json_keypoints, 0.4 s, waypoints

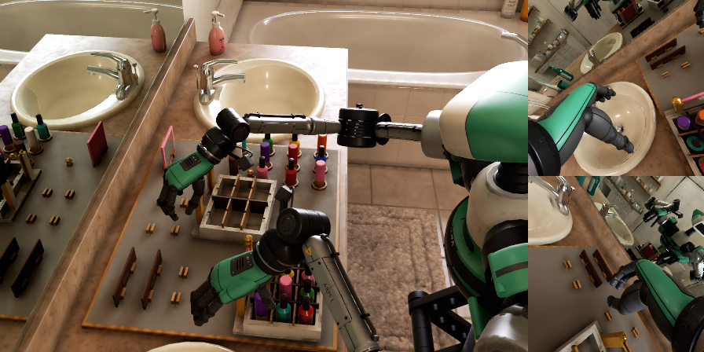R 685 -89 134, 16 11 -98, 79 59 19, 20, tips 14 30 124, 24 64 125, 6 64 125, -10 40 66, -21 39 60. L 517 200 206, 0 0 -100, -98 -17 0, 96, tips 15 12 123, 21 -106 124, 4 -106 125, -13 -107 122, -28 -104 102. Base. Camera 393 776 972, 10 -76 -64, -99 -12 -1
{"right": {"points": [666.3, -101.4, 252.1, 669.9, -100.2, 130.6, 701.0, -77.0, 138.1], "thumb": [14.4, 29.9, 124.1], "index": [23.5, 64.5, 125.1], "middle": [6.0, 64.4, 125.0], "ring": [-9.6, 40.1, 66.2], "little": [-21.3, 39.4, 59.7]}, "left": {"points": [516.3, 199.9, 326.4, 459.7, 189.9, 206.2, 573.9, 210.2, 206.7], "thumb": [15.1, 12.0, 123.1], "index": [21.1, -105.7, 124.2], "middle": [4.0, -106.2, 125.3], "ring": [-12.5, -106.9, 121.6], "little": [-28.1, -104.4, 102.2]}, "base": [0.0, 0.0, 0.000]}

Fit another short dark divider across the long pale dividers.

{"right": {"points": [703.0, -0.3, 227.2, 706.8, -0.7, 105.6, 745.1, 4.5, 113.2], "thumb": [14.5, 29.7, 124.1], "index": [23.5, 64.5, 125.0], "middle": [6.0, 64.5, 125.0], "ring": [-9.7, 40.1, 65.9], "little": [-21.0, 39.4, 59.5]}, "left": {"points": [516.3, 200.0, 326.3, 459.7, 190.0, 206.1, 573.9, 210.2, 206.6]}, "base": [0.0, 0.1, 0.000]}
